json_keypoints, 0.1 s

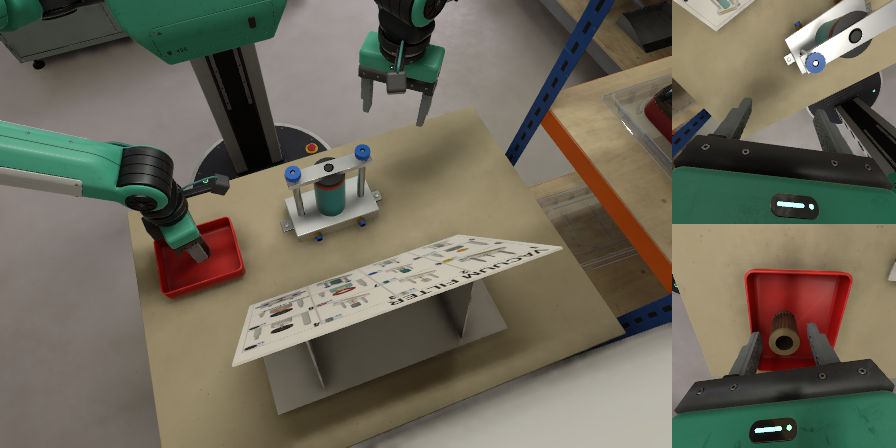R 493 -161 57, 0 -1 -100, 98 20 0, 58. L 471 232 224, 1 0 -100, -65 -76 0, 80. Base. Camera 888 -3 745, -44 13 -89, 34 94 -3
{"right": {"points": [492.5, -159.7, 176.9, 454.4, -168.5, 56.9, 530.9, -153.3, 56.8]}, "left": {"points": [469.9, 232.2, 343.9, 438.1, 194.2, 223.7, 503.4, 270.0, 224.1]}, "base": [0.0, 0.0, 0.000]}

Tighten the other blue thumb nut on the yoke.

{"right": {"points": [491.6, -159.6, 198.2, 443.5, -170.4, 77.9, 541.6, -150.9, 78.5]}, "left": {"points": [455.3, 273.0, 349.0, 428.3, 231.3, 228.8, 483.9, 314.5, 229.1]}, "base": [-0.1, 0.0, 0.000]}
